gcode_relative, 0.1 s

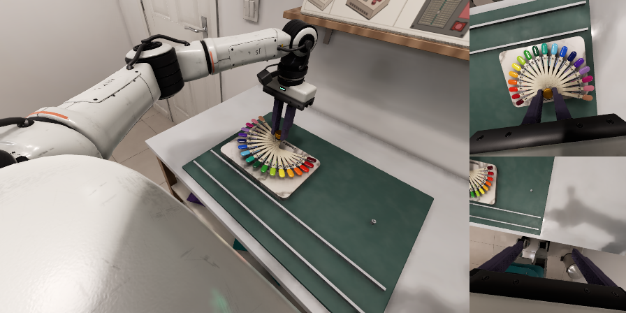R 326 -152 301, 0 0 -100, 0 -100 0, 128. L 576 291 97, 0 0 -100, 9 100 0, 25. Base. Camera 128 55 501, 50 48 -72, 69 -73 0

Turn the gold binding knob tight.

T2 G91 G1 X0.0 Y0.0 Z0.0 A0.0 B0.0 C-1.3 S0.4
